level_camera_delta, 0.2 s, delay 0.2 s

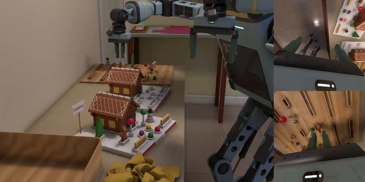R -93 400 1660, 0 100 0, -95 0 32, 20. L 224 236 956, 0 100 0, -85 0 52, 110. Base. Camera 501, 0 34 94, 100 1 0

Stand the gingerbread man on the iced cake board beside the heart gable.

R500540499500499500500 L500500500 B500500500
